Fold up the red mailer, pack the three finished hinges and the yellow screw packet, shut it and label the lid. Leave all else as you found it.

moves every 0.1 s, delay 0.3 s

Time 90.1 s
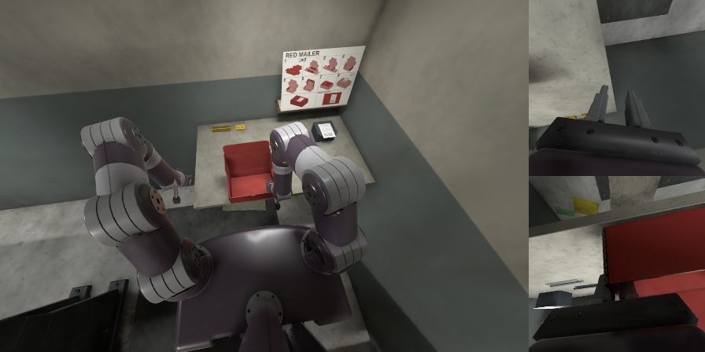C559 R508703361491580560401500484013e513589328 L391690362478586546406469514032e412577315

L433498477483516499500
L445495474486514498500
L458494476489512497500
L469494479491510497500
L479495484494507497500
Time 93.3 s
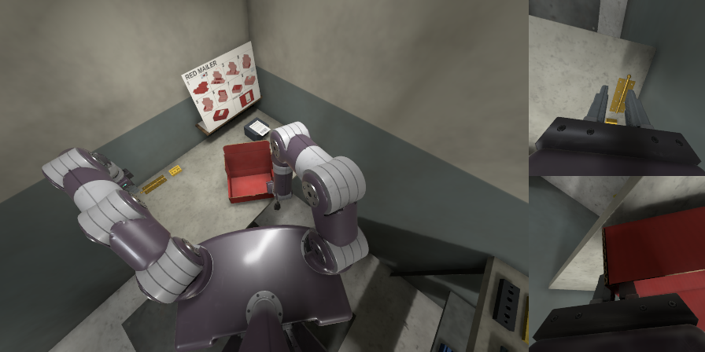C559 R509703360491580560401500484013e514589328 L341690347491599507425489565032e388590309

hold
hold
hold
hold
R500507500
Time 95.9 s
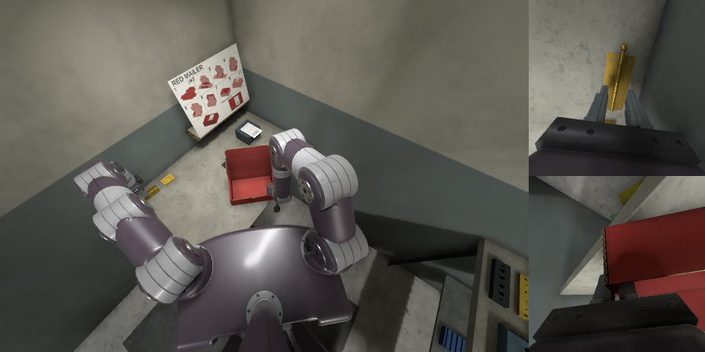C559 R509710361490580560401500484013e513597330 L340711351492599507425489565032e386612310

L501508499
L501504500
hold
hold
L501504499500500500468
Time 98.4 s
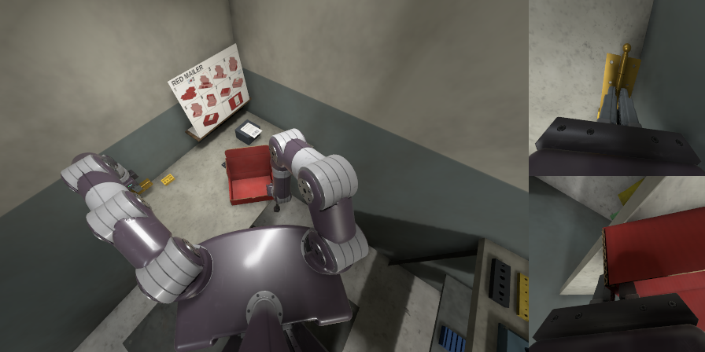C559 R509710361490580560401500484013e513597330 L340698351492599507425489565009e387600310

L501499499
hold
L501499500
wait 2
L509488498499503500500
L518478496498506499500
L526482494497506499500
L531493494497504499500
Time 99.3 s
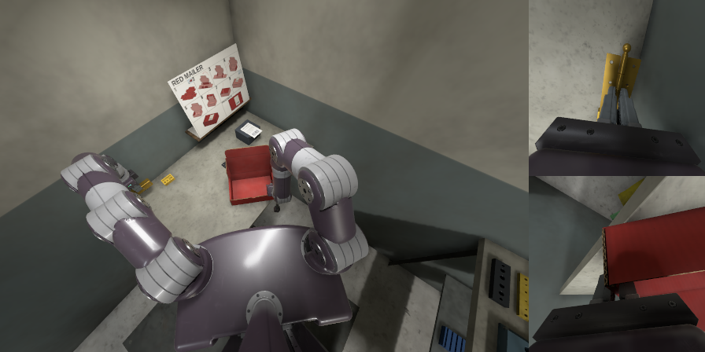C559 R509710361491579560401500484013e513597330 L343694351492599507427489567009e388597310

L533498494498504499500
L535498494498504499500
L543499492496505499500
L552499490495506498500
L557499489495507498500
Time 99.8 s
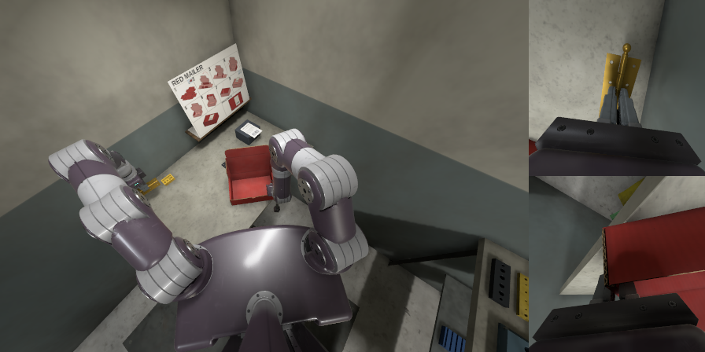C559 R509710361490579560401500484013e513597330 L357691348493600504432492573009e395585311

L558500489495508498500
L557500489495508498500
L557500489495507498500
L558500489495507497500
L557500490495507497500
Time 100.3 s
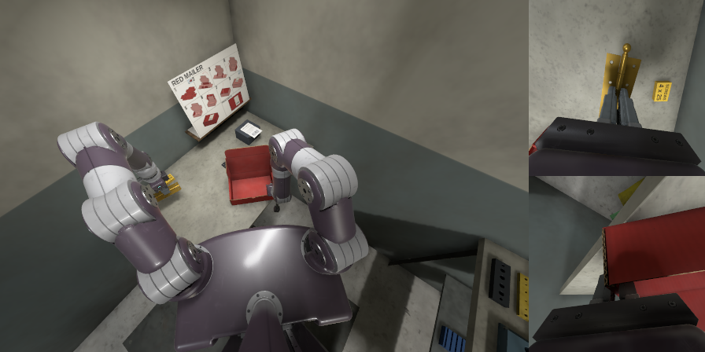C559 R509710361490579560401500484013e512597330 L386691343495600496442501582009e409575315

L557500489495507498500
L556500489496507498500
L557500489495507498500
L557500489495507498500
L556500490495508498500
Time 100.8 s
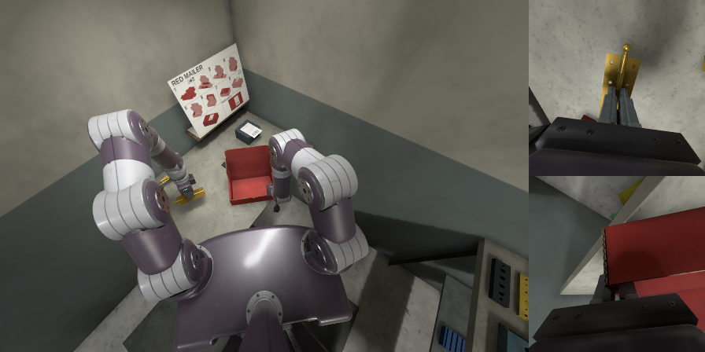C559 R508710361490579560401500484013e512597330 L416691337497599488454509588009e426570319

L556500492496508497500
L554501498497507497500
L551502507499507497500
L549504519503507497500
L547504529507507497500
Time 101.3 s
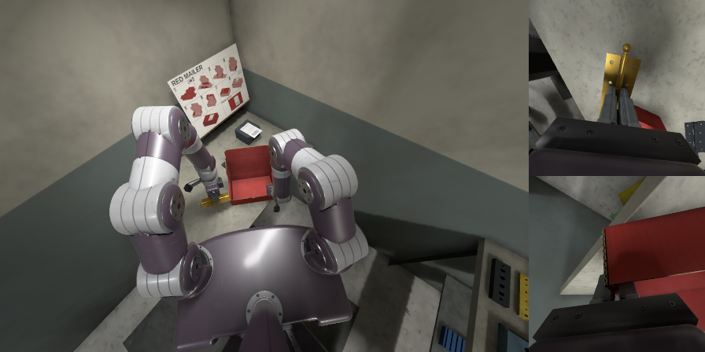C559 R508710361490579560401500484013e512597330 L446690334497598481467517593009e447570321

L543505533509507497500
L539506533509507497500
L533511530508506497500
L525516527508504498500
L516521524507502499500
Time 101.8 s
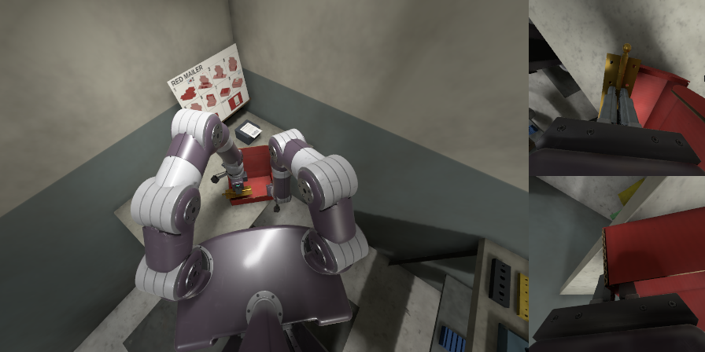C559 R508710361490579560401500484013e512597330 L470693348499600491480508598009e462575322

L510526520507501500500
L505529517507500500500
L502529514506500501500
L500525511505500501500
L500519508504500500500
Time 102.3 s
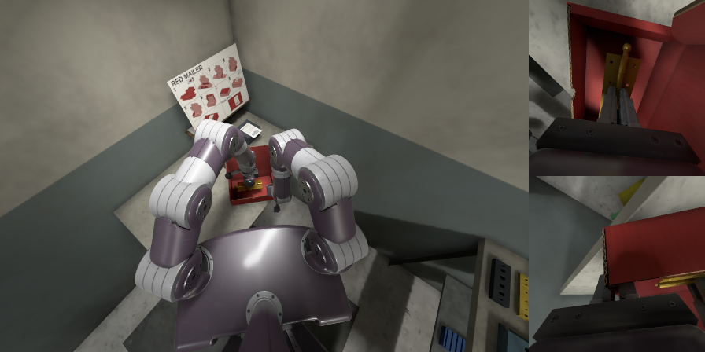C559 R508710361490579560401500484013e512597330 L478706361500600504484496599009e468587327

L500514504
L500510501
L500506499
hold
hold
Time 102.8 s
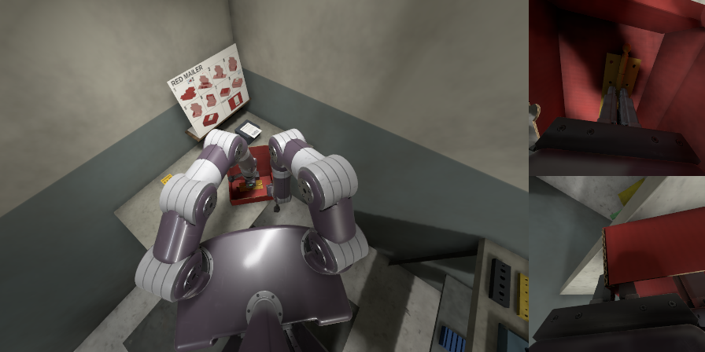C559 R508710361490579560401500484013e512597330 L478714364499600508484492598009e469596329

hold
hold
hold
L499501499
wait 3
L500501500500500500520
hold
hold
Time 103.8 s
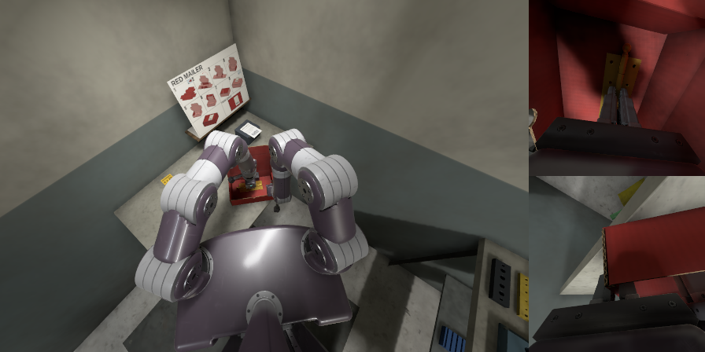C559 R508710361490579560401500484013e512597330 L478715364499600508484492598009e469597329

hold
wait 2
L499496498
L499489498
L500480494499500500500
L500471487495500500500
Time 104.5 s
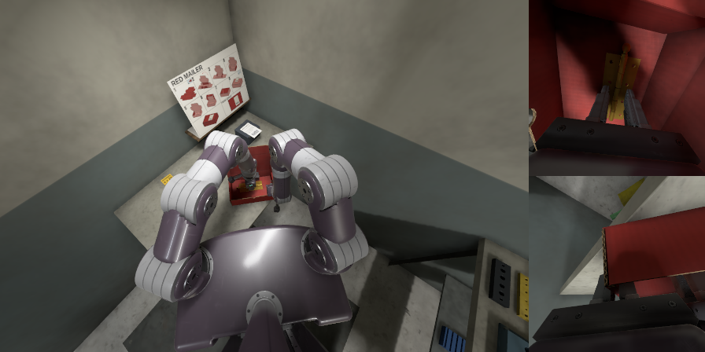C559 R508710361490579560401500484013e512597330 L478714364499600508484492598029e469596329

L498466482493500499500
L496464479492500498500
L488471475492498499500
L477480471491495501500
L467489467491493502500
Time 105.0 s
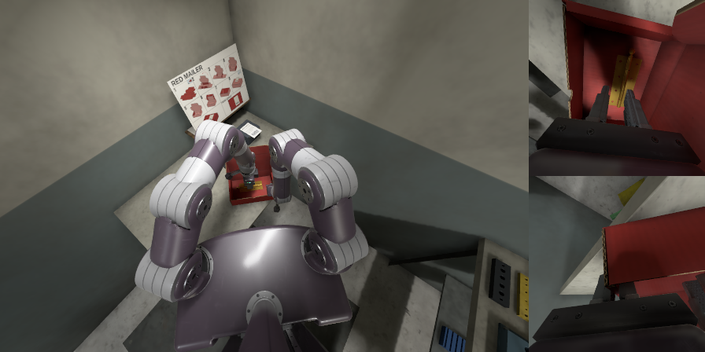C559 R508710361490579560401500484013e512597330 L477698357501600500484500599029e466581325

L460494463491493502500
L457497465491492503500
L455497470491492503500
L454498481494492503500
L453499494499492502500
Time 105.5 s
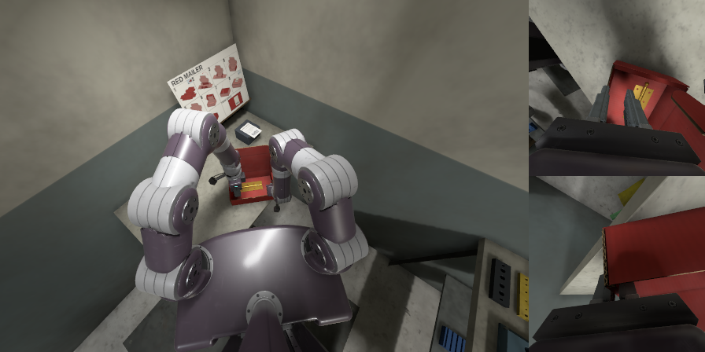C559 R508710361490579560401500484013e512597330 L460692340499599485473514595029e456572322

L451499507503492502500
L450500517505492502500
L449501522505492503500
L448501524505491503500
L448501524506492503500
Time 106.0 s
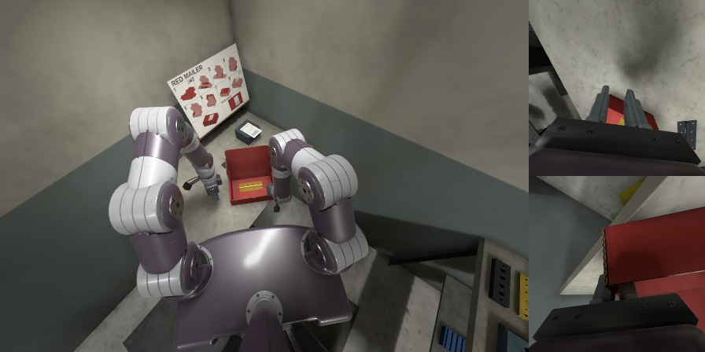C559 R508710361490579560401500484013e512597330 L434690339499599485458514590029e437571321

L449500525507492503500
L449500524506492502500
L448500524506492502500
L448501524506492503500
L449500524506492503500
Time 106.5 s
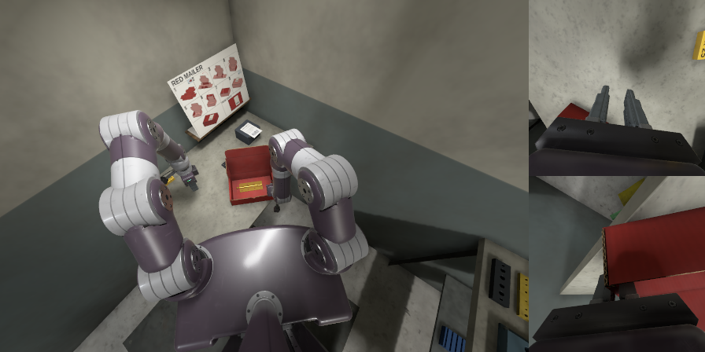C559 R508710361490579560401500484013e512597330 L406690352498600495445504583029e421575321

L449500524507491502500
L448500524507491502500
L448500524506492503500
L449500524506492503500
L460500519506493502500
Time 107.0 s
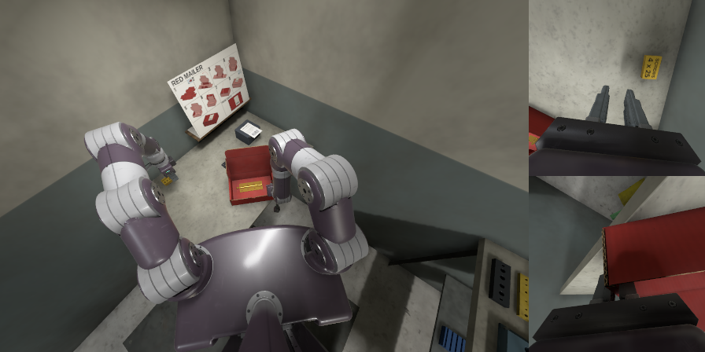C559 R509710361490579560401500484013e512597330 L379690366496600505432494573029e407585320

L481501508
hold
L500500500
hold
hold
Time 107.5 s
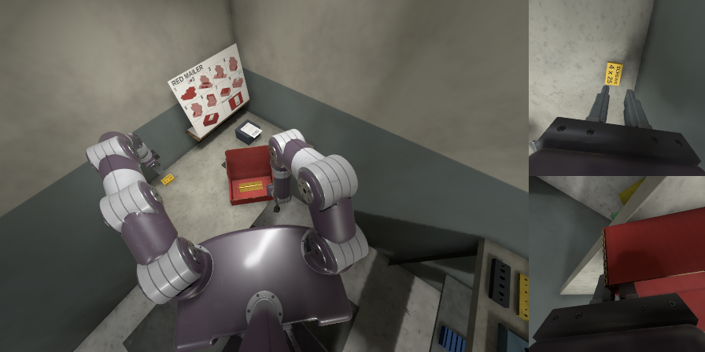C559 R509710361491579560401500485013e513597330 L363690373493599511426488567029e401594320

hold
hold
L502500500
hold
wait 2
L501509499500500500540
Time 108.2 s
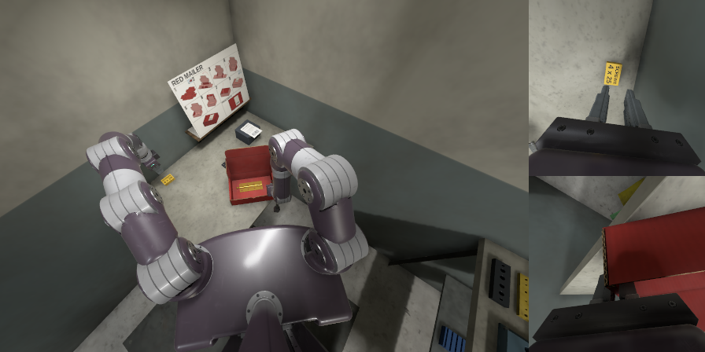C559 R509710361490579560401500484013e512597330 L363690374493599511426487566029e400595321

L501519499500500500540
L501524498500500501540
L501524499
L501525499500499500500
L500525499
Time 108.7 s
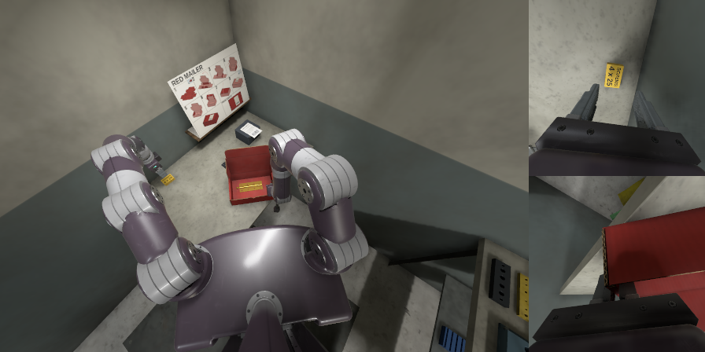C559 R509710361490579560401500484013e512597330 L363698373492599511427487567070e400600321

L500523499
L501520499
L501518499
L500518500
L501515500
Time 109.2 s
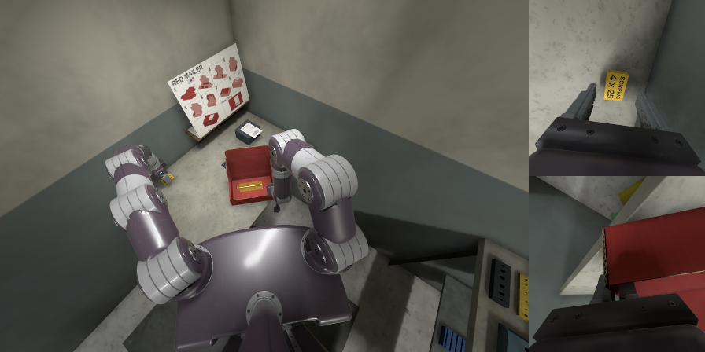C559 R509710361490579560401500484013e512597330 L363709373493599510426488566070e399611322

L501509500
L501504500
hold
hold
hold
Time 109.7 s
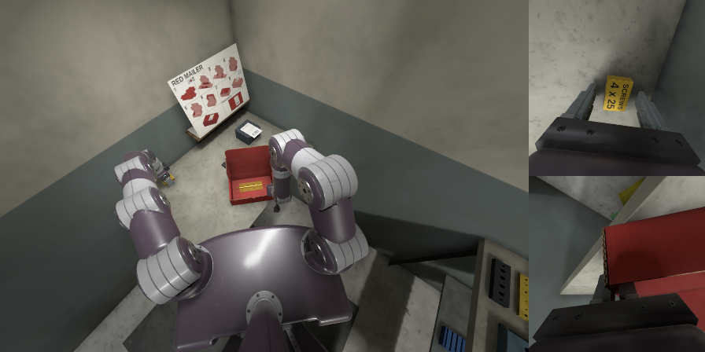C559 R509710361490579560401500484013e512597330 L362716373492599511426487566070e399618322

L501501499500500500460
L501502499500500500460
L500501500500500500460
L501501500500500500490
L501501499501500500490
L501500499500500500490
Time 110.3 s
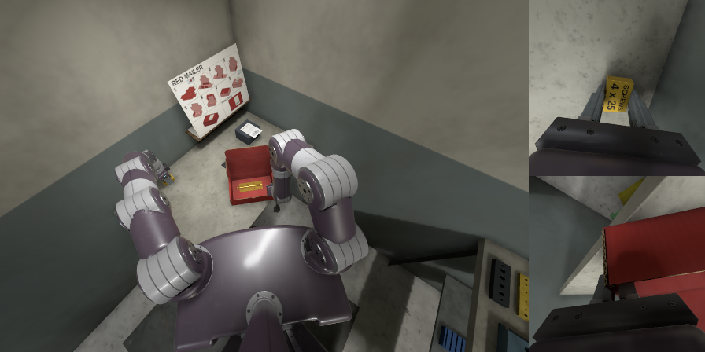C559 R509710361490579560401500484013e512597330 L362716373492599511426487566041e399618322

L501495499
L501488500
L501477500
L501469499
L501463499500500500500
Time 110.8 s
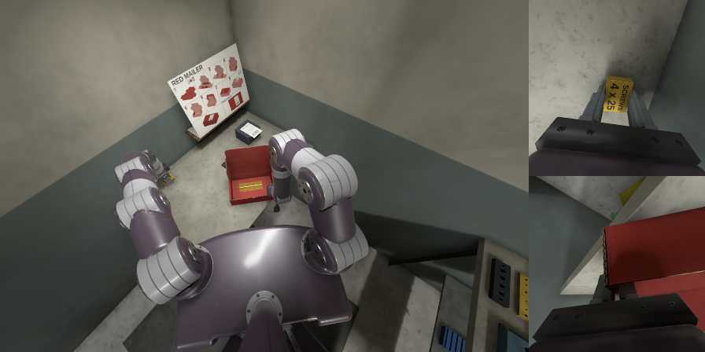C559 R509710361490579560401500484013e513597330 L363713373492599511426487566040e399616322

L501463500
L501477500
hold
hold
hold
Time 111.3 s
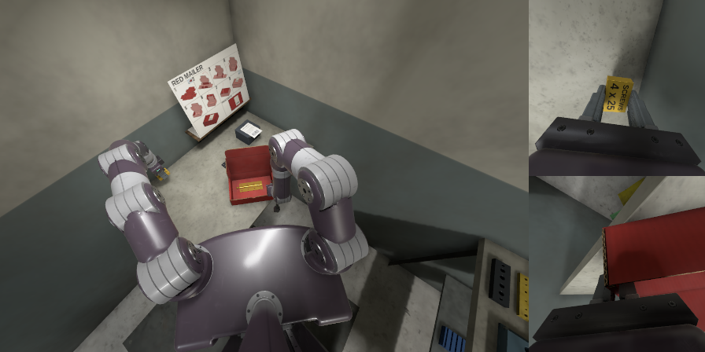C559 R509710361490579560401500484013e512597330 L362697374492599511426487566040e400600321

R501493499 L513497493500493500500
R500485500 L525494488499486499500
R499481504 L530492486498484498500
R498484507 L531493485498484497500
R495490514501501501500 L530493485499484497500
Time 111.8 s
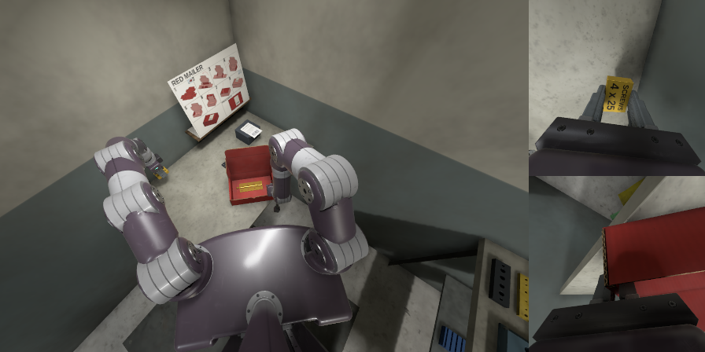C559 R509707360491580559401501484013e513593329 L368696371492599510419488558040e403595321

R492496520501502501500 L530494485498483497500
R494499514 L530494486498483497500
L530494486498484497500
L530494486498484497500
L530494485498484497500
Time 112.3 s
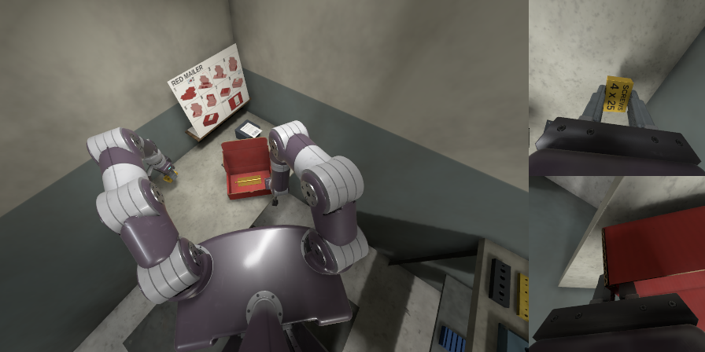C559 R506702368493580560401501486013e512589329 L382692365494600506406492533040e410584320

L530494486498484497500
R501500499 L530494486498483497500
L530494486498483498500
L528494487499485498500
L518496491499491498500
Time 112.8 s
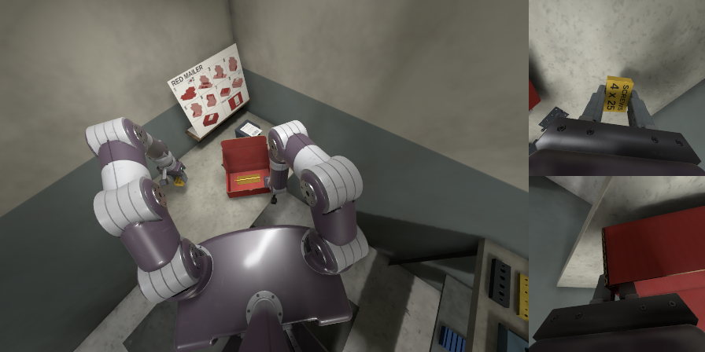C559 R506702368492580560401501486013e512589329 L397689358498600502400498504040e417576319

hold
L501501499
hold
hold
hold
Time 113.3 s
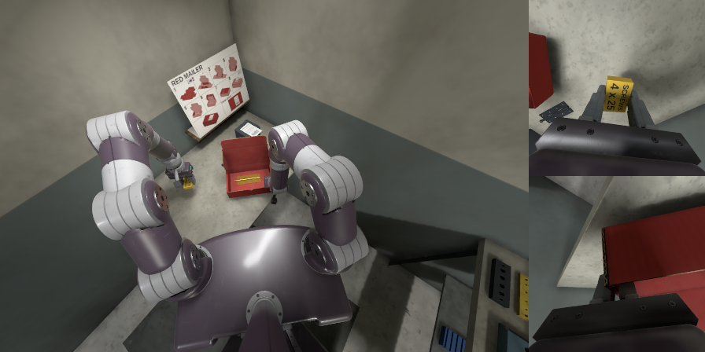C559 R506702368492580560401501486013e512589329 L406687353500600500401500486040e421572318

hold
L501500498
hold
hold
hold
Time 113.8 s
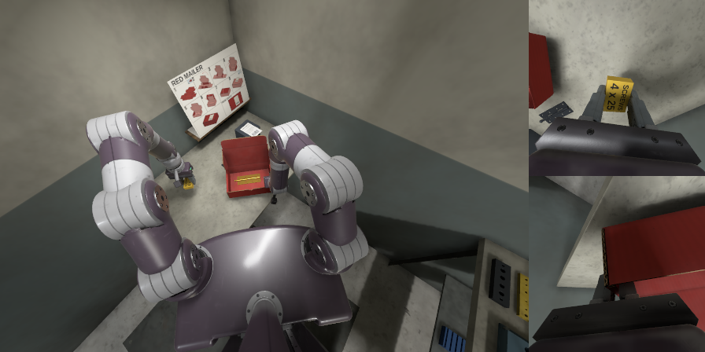C559 R506702368492580560401501486013e512589329 L406687353500600500401500486040e421572318

B500499502
B500497509
B500493519
B501489529
B501486538
B501483547
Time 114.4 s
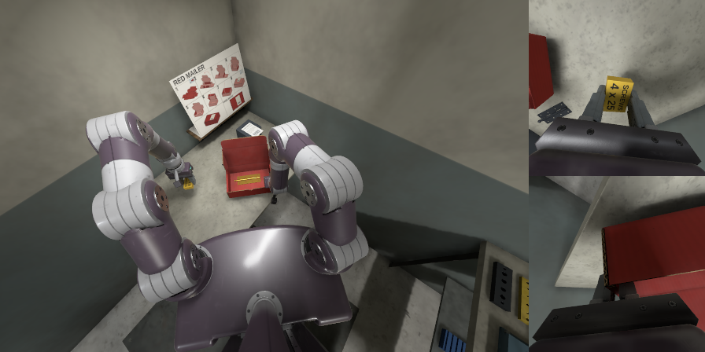C559 R506702368492580560401501486013e513589329 L407687353500600500401500486040e421572318

B502480555
B502477563
B502475568
B502474573
B503473576
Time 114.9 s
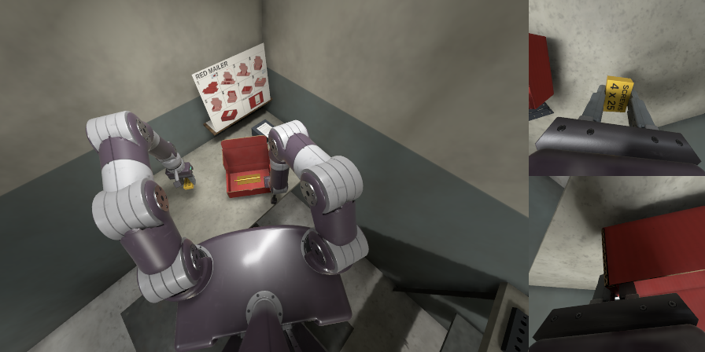C559 R506702368492580560401501486013e512589329 L406687353500600500401500486040e421572318

B503471579
B503470581
B503471580
B503472577
B503473575
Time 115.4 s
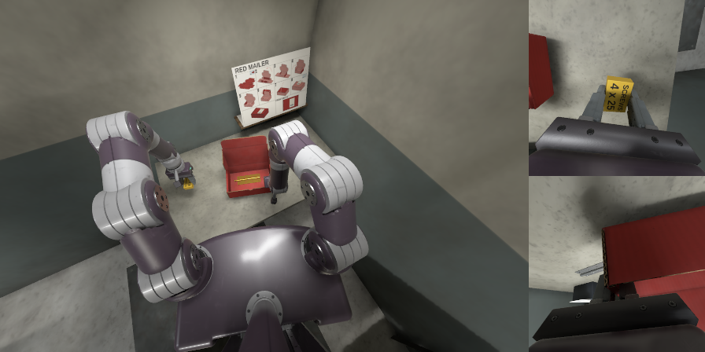C559 R506702368492580560401501486013e512589329 L406687353501600500401500486040e421572318

B502474571
B502477565
B502479559
B502481552
B501484544
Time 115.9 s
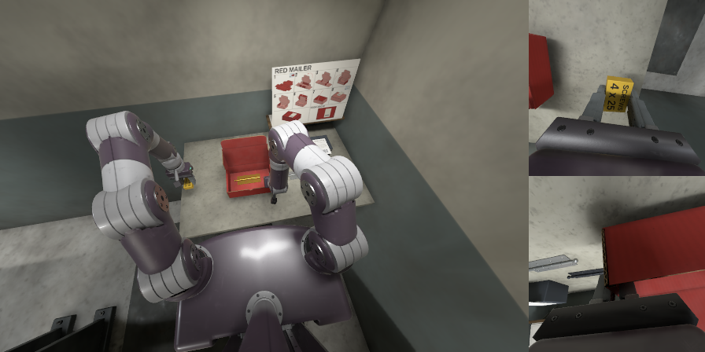C559 R506702368492580560401501486013e512589329 L406687353500600500401500486040e420572318

B500488534
B500492525
B501496516
hold
hold
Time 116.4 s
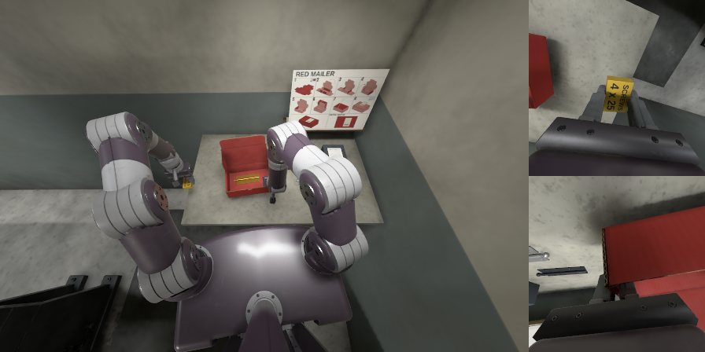C559 R502702369492580560401501486013e507588330 L403687354500600500401500486040e416573320

hold
hold
hold
R498508501500500500500
R499514501
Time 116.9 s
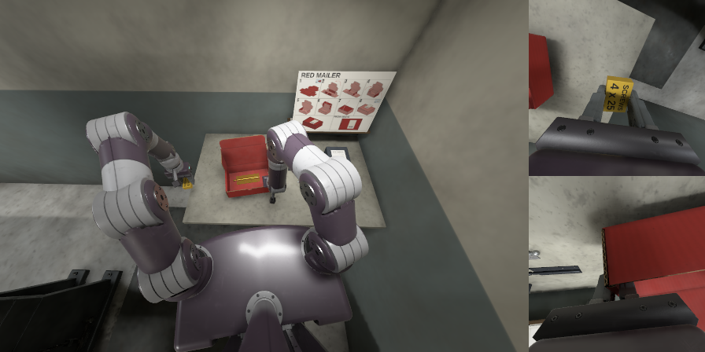C559 R503702369492579560401501486013e507588331 L403686355500600500401500486040e416573320

R499514501
R499511500
R499509500
R499507500
R499506500
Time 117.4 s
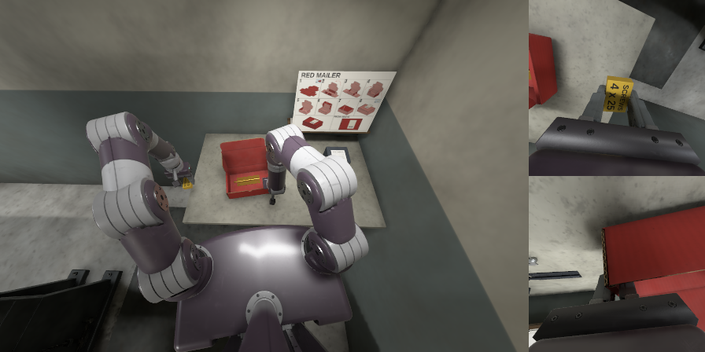C559 R503707369493580560401501486013e507593332 L403686354500600500401500486040e416573320

R498505501
R498504501
hold
hold
hold
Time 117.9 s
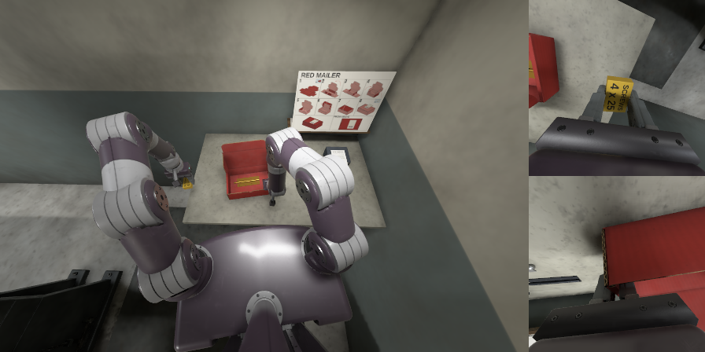C559 R503710369492579560401500486013e507596333 L403686355500600500401500486040e416573320

hold
hold
R498501502
R497501502
hold
R498502501
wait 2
R499501501500500499520
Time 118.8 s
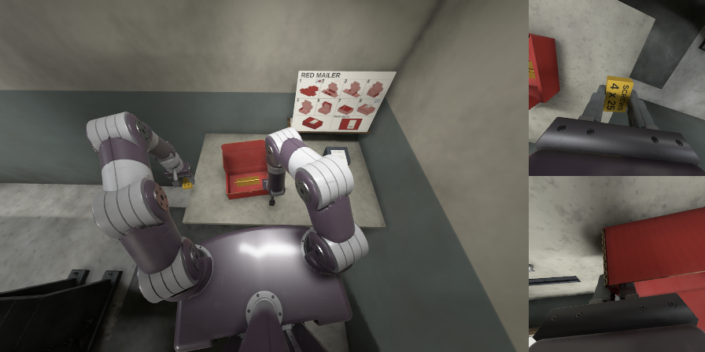C559 R502710370492579560401500486013e506596333 L403686355500600500401500486040e416573320

hold
hold
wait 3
R499495496
R500483487
R502473480
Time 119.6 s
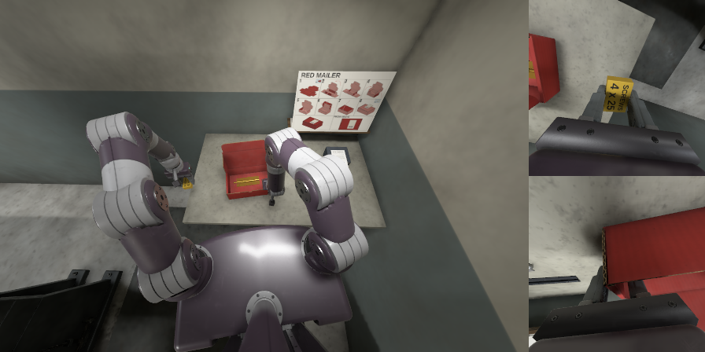C559 R502710370492579560401501486033e506596333 L403686355500600500401500486040e416573320

R504469477
R508470479
R515472483
R515480489
R507492496
